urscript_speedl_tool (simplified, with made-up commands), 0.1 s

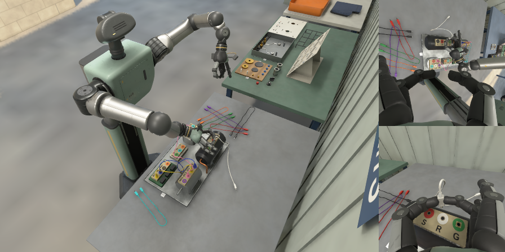R 107 1085 839, 94 29 -17, -18 -2 -98, 6, tips 0 -14 128, 23 77 146, 0 10 130, -23 78 145. L 131 834 1075, -9 82 -56, -53 -52 -68, 22, tips 0 21 129, 23 -103 129, 0 -19 130, -23 -100 132. Base. Camera 1247, -3 75 66, 100 4 0

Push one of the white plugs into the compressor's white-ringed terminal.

right: speedl(in_tool([0.007, 0.009, 0.008, -0.06, 0.22, 0.07]), a=5)
right: rq_move(255)
right: set_thumb([0.000, 0.010, 0.001])
right: set_index([0.000, 0.000, 0.000])
right: set_middle([0.000, -0.020, -0.010])
right: set_ring([0.000, 0.000, 0.000])
left: speedl(in_tool([0.000, 0.000, 0.000, 0.00, 0.00, 0.00]), a=5)
left: rq_move(210)
left: set_thumb([0.000, 0.000, 0.000])
left: set_index([0.000, 0.000, 0.000])
left: set_middle([0.000, 0.000, 0.000])
left: set_ring([0.000, 0.000, 0.000])
set_base([0.000, 0.000, 0.00])
